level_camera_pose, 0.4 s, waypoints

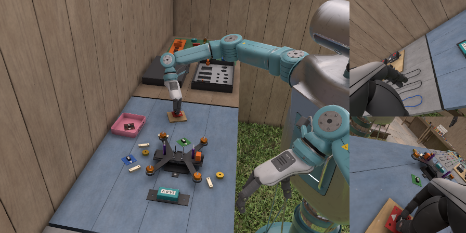R 16 707 1107, 4 100 0, 16 0 -99, 1, tips 15 35 125, 16 57 126, 6 44 69. L 207 517 444, 0 100 0, 97 0 25, 96, tips 15 12 123, 21 -106 124, 4 -106 125. Base. Camera 744, 0 55 83, 100 -1 0
R504677527504600500516500401001t500500500i500500500m500500500 L552629361500600500597500525096t500500500i500500500m500500500 B500500500

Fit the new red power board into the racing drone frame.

R504672523504600500514500401000t501507498i501493498m500500497
